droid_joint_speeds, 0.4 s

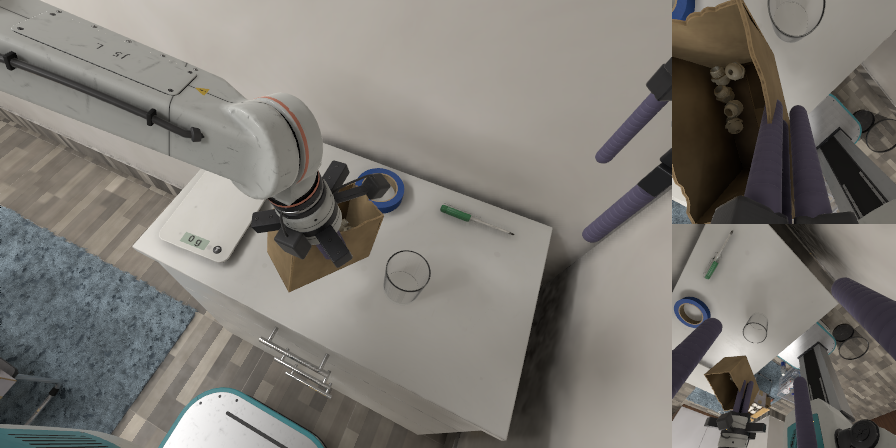R joints 159 36 25 78 101 115 155, 597 -387 370, 0 0 -100, 0 -100 0, 116. L joints 133 18 68 110 -40 -68 66, 485 -93 194, 14 -22 -97, -55 -82 11, 11. Torso joints 613. Camera 267 -204 682, 46 23 -86, 45 -89 0

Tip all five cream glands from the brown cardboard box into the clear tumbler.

[0.00, 0.00, 0.00, 0.00, 0.00, 0.00, 0.00, 0.00, -0.15, -0.24, 0.24, -0.69, 1.03, -0.53, 0.09, 1.00, 0.001]
